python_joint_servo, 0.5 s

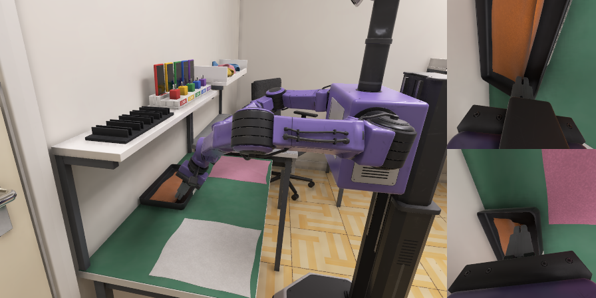R joints 84 39 77 94 36 71 140, 617 -156 753, 50 -1 -87, -87 1 -50, 2. L joints 98 18 59 85 -96 -62 7, 620 59 754, 50 0 -87, -87 1 -50, 2. Torso joints 645. Base. Camera 310 873 1254, 18 -92 -35, -98 -19 2
right.servo_j([1.470, 0.680, 1.347, 1.644, 0.621, 1.232, 2.435])
right.gripper.move(0.002)
left.servo_j([1.706, 0.318, 1.033, 1.490, -1.681, -1.075, 0.117])
left.gripper.move(0.002)
torso.move(0.645)
base.move(0.000, 0.000, 0.000)

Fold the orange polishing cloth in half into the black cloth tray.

right.servo_j([1.473, 0.679, 1.346, 1.643, 0.625, 1.236, 2.430])
right.gripper.move(0.015)
left.servo_j([1.708, 0.319, 1.033, 1.491, -1.678, -1.076, 0.114])
left.gripper.move(0.015)
